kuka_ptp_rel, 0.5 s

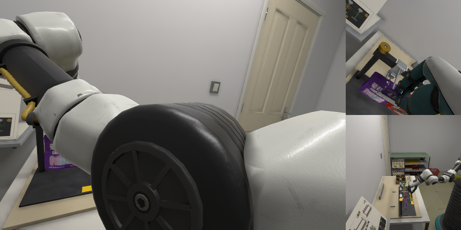R joints 69 -10 41 -29 -74 32, 740 -185 1080, 8 -9 -99, 90 -43 11, 0, tips 14 40 124, 23 53 126, 6 54 125, -11 43 56, -22 42 51. Torso joints 370. Base. Camera 280 -29 1230, 56 -80 -24, -79 -60 14

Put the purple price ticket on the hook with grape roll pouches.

PTP_REL {A1 1.07, A2 1.05, A3 -1.22, A4 3.27, A5 -0.33, A6 0.13}
